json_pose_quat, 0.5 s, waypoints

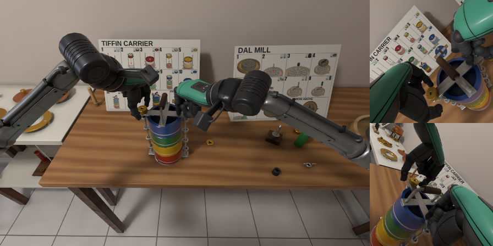R 472 12 212, 25 26 -93, 66 66 36, 0, tips 21 44 80, 17 51 125, 6 44 74, -10 40 66, -22 38 60. L 481 119 218, 1 -1 -100, -97 26 -1, 24, tips 15 -20 124, 15 -74 126, 6 -43 74, -10 -40 66, -21 -39 59. Base. Head 0 42. Camera 110 0 543, 70 0 -72, 0 -100 0
{"right": {"position": [0.472, 0.012, 0.212], "rotation": [0.069, 0.373, 0.909, 0.170], "gripper": 0.000, "thumb": [0.021, 0.044, 0.080], "index": [0.017, 0.051, 0.125], "middle": [0.006, 0.044, 0.074], "ring": [-0.010, 0.040, 0.066], "little": [-0.022, 0.038, 0.060]}, "left": {"position": [0.481, 0.119, 0.218], "rotation": [0.001, -0.610, 0.793, -0.004], "gripper": 0.024, "thumb": [0.015, -0.020, 0.124], "index": [0.015, -0.074, 0.126], "middle": [0.006, -0.043, 0.074], "ring": [-0.010, -0.040, 0.066], "little": [-0.021, -0.039, 0.059]}, "base": [0.000, 0.000, 0.000], "head": [0.000, 0.734]}

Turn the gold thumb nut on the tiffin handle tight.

{"right": {"position": [0.468, 0.004, 0.225], "rotation": [0.065, 0.375, 0.911, 0.160], "thumb": [0.022, 0.044, 0.080], "index": [0.017, 0.050, 0.125], "middle": [0.006, 0.044, 0.075], "little": [-0.022, 0.038, 0.061]}, "left": {"position": [0.482, 0.118, 0.242], "gripper": 0.025, "thumb": [0.016, -0.019, 0.124]}}
